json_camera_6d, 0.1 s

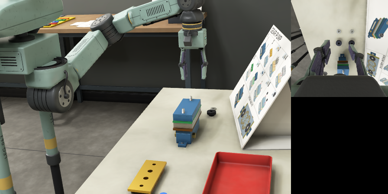R 163 -80 1409, 7 94 33, 95 4 -31, 53. Base. Camera 1406, -7 -94 -34
{"arm": {"position": [0.163, -0.080, 1.409], "rotation": [0.306, -0.340, 0.889, 0.949, 0.036, -0.313], "gripper": 0.053}, "base": [0.000, 0.000, 0.000]}

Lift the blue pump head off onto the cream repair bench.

{"arm": {"position": [0.153, -0.076, 1.360], "rotation": [0.306, -0.340, 0.889, 0.949, 0.039, -0.312], "gripper": 0.070}, "base": [0.000, 0.000, 0.000]}
